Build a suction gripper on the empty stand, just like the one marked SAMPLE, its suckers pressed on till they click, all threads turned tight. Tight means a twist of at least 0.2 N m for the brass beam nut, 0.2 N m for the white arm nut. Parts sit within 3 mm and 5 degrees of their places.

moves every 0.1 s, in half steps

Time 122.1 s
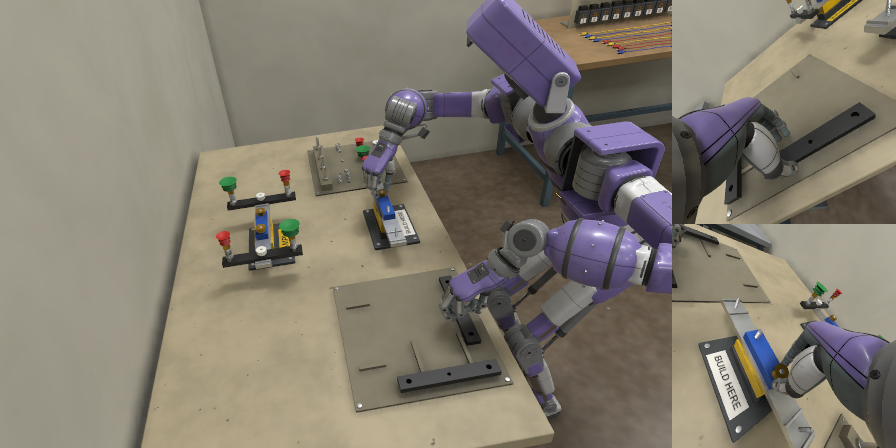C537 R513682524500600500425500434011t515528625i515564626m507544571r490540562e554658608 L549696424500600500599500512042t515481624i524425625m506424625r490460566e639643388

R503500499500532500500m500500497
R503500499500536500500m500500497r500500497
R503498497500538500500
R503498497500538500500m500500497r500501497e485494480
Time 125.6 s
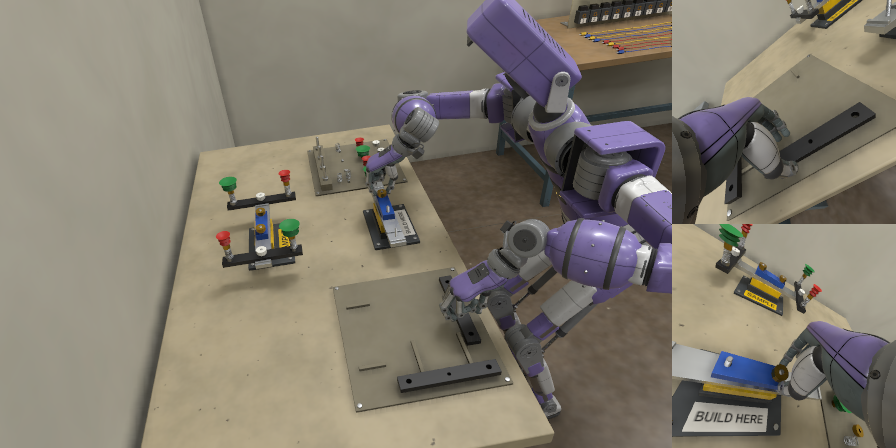C537 R513682525499600499402499518012t507528623i517565625m507545563r490543556e544652594 L550696424500600500599500512042t515481624i524425625m506424625r490460566e639642388

Rt508490501i499507500m500498507r500499505
Rt508493501i499505500m499498507r500499505
Rt504499501i499501500m499500506r500499505
Rm499500505r500499505
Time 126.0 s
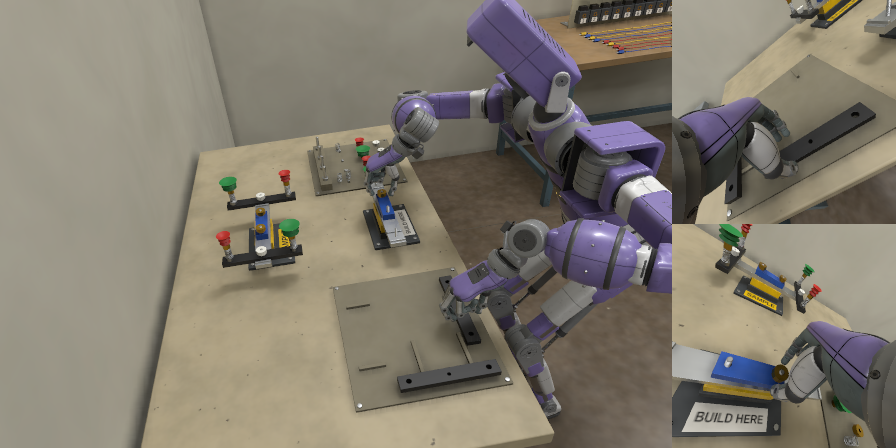C537 R513682525499600499402499518023t515520624i516572625m506543571r490542562e544652594 L550696424500600500599500512042t515481624i524425625m506424625r490460566e639642388

Rt500502500r500498504
Rm500500502
hold
hold
L500508500
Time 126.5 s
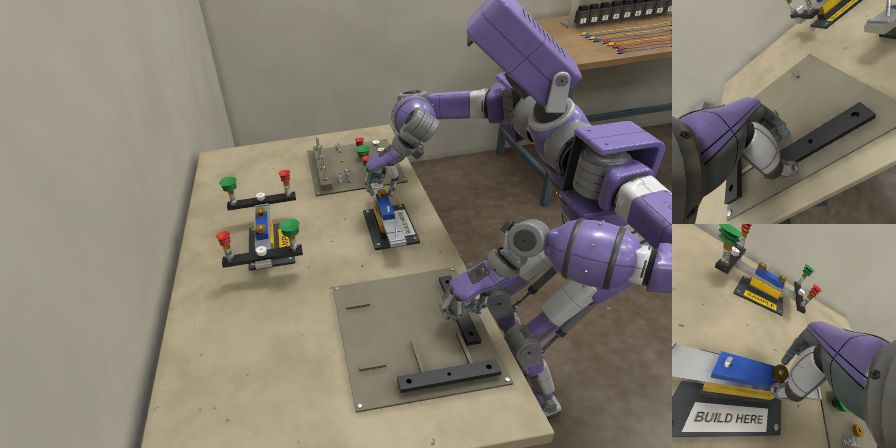C537 R513682525499600499402499518021t515522624i515572625m506543574r490540566e544652594 L550696424500600500599500512042t515481624i524425625m506424625r490460566e639642388

L501522498498500499500
L499528497
L498524499
L500516500
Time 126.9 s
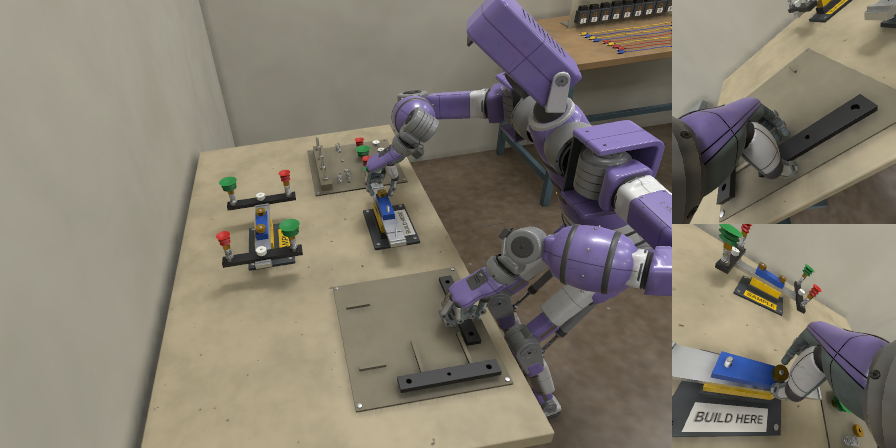C537 R513682525499600499402499518021t515522624i515572625m506543574r490540566e544652594 L549701423500600499599500512042t515481624i524425625m506424625r490460566e638642388

hold
hold
Lt500497500i500503500m500503500
Lt500491500i500509500m500508500
Lt500488500i500512500m500511500
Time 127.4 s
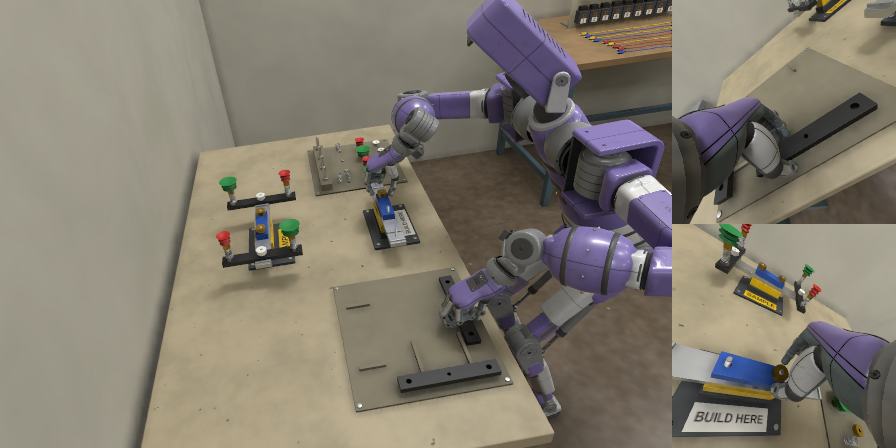C537 R513682525499600499402499518021t515522624i515572625m506543574r490540566e544652594 L549701423500600500599500512037t515479624i524427625m506427625r490460566e638642388

Lt500495500i500505500m500505500
Lt501485496i499507498m500506498r500500498
Lt503471489i498513495m500512494r500500497
Lt504462483i497518493m499517492
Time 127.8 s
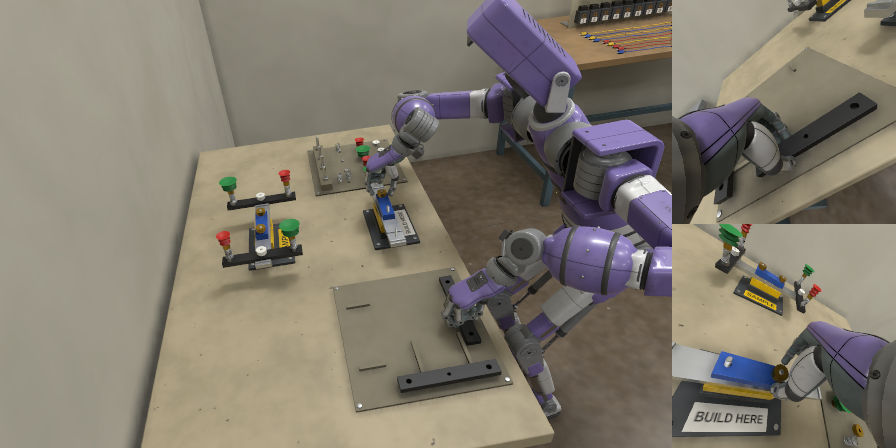C537 R513682525499600499402499518021t515522624i515572625m506543574r490540566e544652594 L549701423500600500599500512025t515472624i524433625m506432625r490460565e638643388

Lr500500497
Lt504464484i497520493m499518492r500500497
hold
Lr500500497
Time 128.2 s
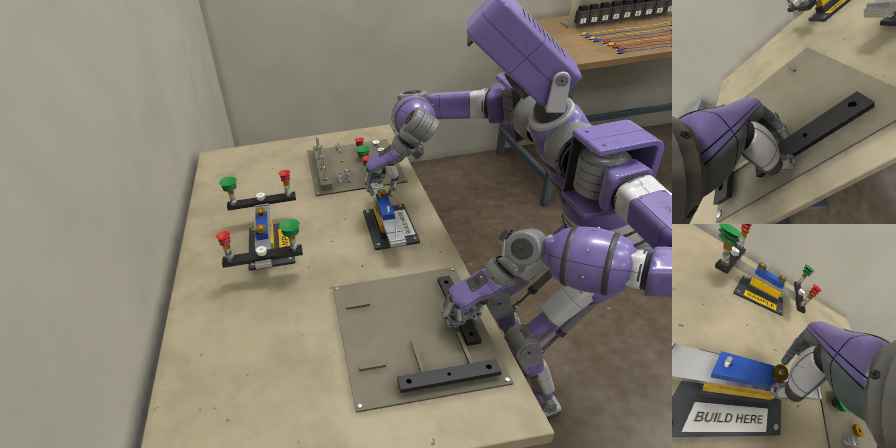C537 R513682525499600499402499518021t515522624i515572625m506543574r490540566e544652594 L549702423500600500599500512024t515471624i523433625m505433624r490460561e638643388

R501496498 L500496500
R501476496501504496500e492476491 L496476507500504500500r500499497
R502458501501502496500e493466496 L489458515500512500500
R504462520500490500500e509476524 L479462531500524500500
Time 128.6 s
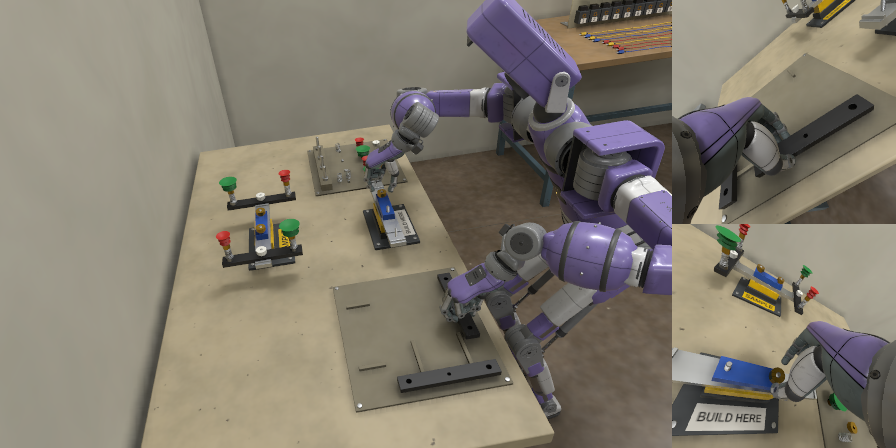C537 R513677525500600500402500519021t515522624i515572625m506543574r490540566e543648593 L548697425500600500600500508024t515471624i523433625m505433624r490459558e637642387

R505474544500476500500e529488558 L469470544500534500500m500518493r500499498
R506488559500468500500e547496583 L464474551500538500500
R506502565500464500500 L464478551502538501500
R506506565500464500500 L464480551502538501500r500499499
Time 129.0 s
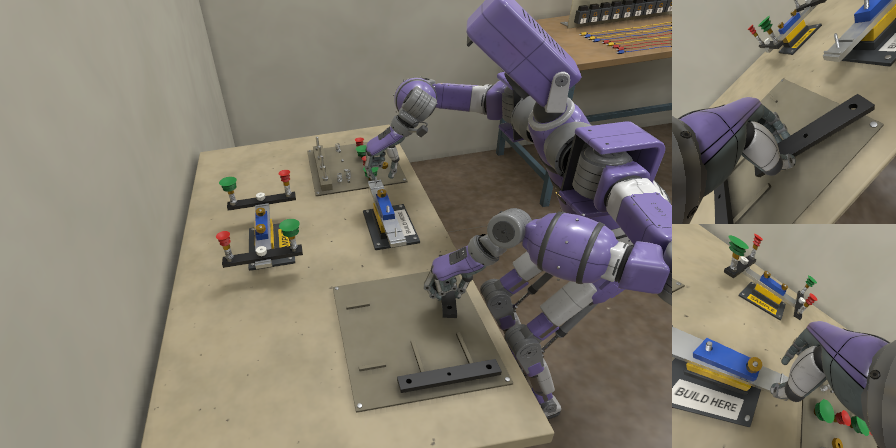C537 R514675536500600500400500497021t515522624i515572625m506543574r490540566e552647608 L541692435500600500598500481024t515471624i523433625m506433624r490458556e627642387

R507506563500464500500 L465480550500538500500
R507508563500464500500 L467480550500538500500
R506510565498464499500 L467480550502538501500
R507514568499464497500 L464478551502540501500
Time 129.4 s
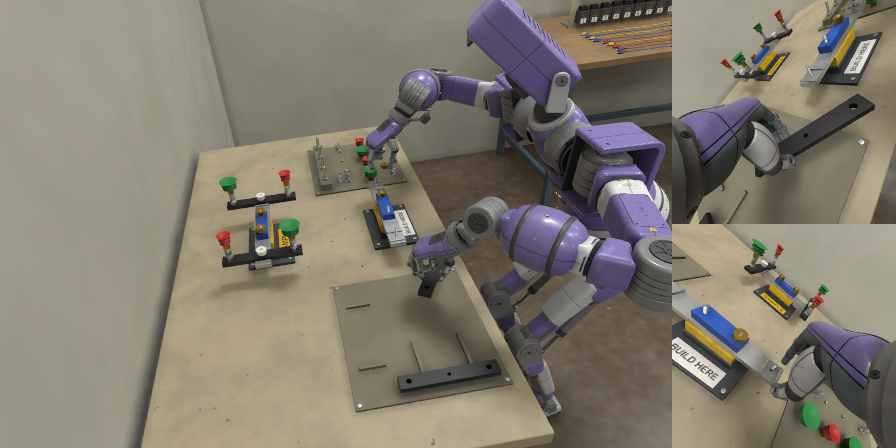C537 R516676550500600500404500470021t515522624i515572625m506543574r490540566e569647624 L534687446500600500589500454024t515471624i523433625m506433624r490457556e614641388

R508518566501464498500 L464480551500538500500e432488516
R506520565500464500500 L465480550500538500500e436486517
R506520565500464500500 L467480548500538500500
R506520565500464500500 L467480550502538501500
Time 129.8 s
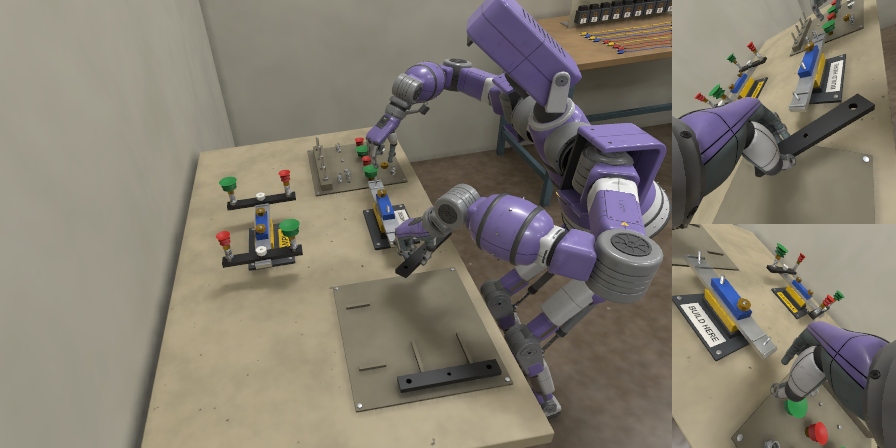C537 R517680564501600500416501446021t515522624i515572625m506543574r490540566e585644633 L527683457500600499572499430024t515471624i523433625m506433624r490457556e599638392

R506520565500464500500 L464478551502538501500
R506522565498464499500 L465480550500538500500
R507522568500464500500 L464480551500538500500
R508522566500464500500 L464482551500538500500
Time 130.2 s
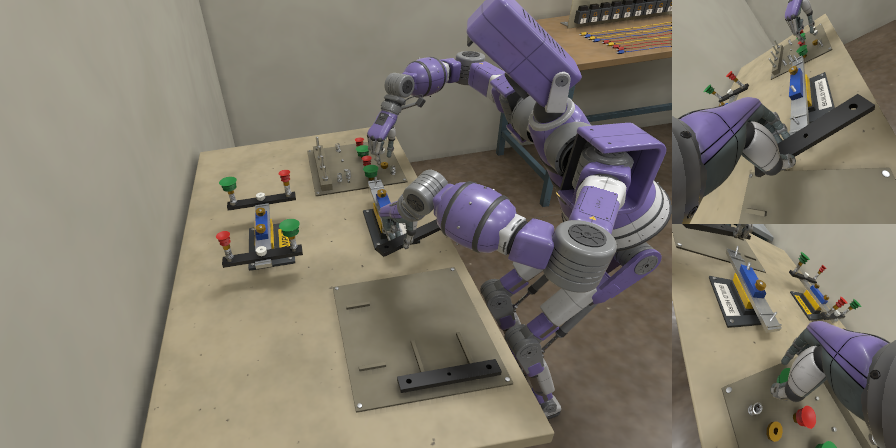C537 R519685578500600500433500425021t515522624i515572625m506543574r490540566e596641637 L519678469500600500548500412024t515471624i523433625m506433624r490457556e585638399

R507522563500464500500 L467486548500536500500t503464484i499520494e440494543
R505526563500464500500 L467490548500536500500e437494551
R506532559501466498500 L468494546500536500500e441502552
R505534542502476501500 L476506536499528502500e457506541
